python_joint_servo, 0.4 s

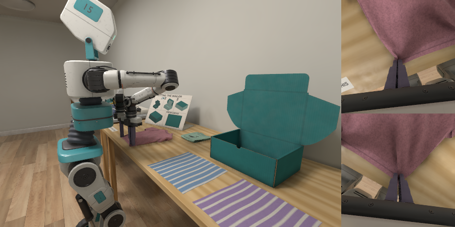R joints 92 18 -120 132 -109 67 90, 241 -68 16, -1 0 -100, 44 -90 0, 5. L joints 92 30 -124 139 -115 67 99, 236 122 16, 0 0 -100, -24 -97 0, 2. Torso joints 374. Base. Camera -98 -1043 405, 52 83 -20, 84 -54 0
right.servo_j([1.599, 0.318, -2.095, 2.298, -1.906, 1.170, 1.578])
right.gripper.move(0.005)
left.servo_j([1.614, 0.517, -2.170, 2.418, -2.001, 1.170, 1.732])
left.gripper.move(0.002)
torso.move(0.374)
base.move(0.000, 0.000, 0.000)

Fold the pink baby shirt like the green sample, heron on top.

right.servo_j([1.602, 0.333, -2.105, 2.302, -1.913, 1.171, 1.569])
right.gripper.move(0.024)
left.servo_j([1.617, 0.540, -2.179, 2.422, -2.007, 1.165, 1.723])
left.gripper.move(0.015)
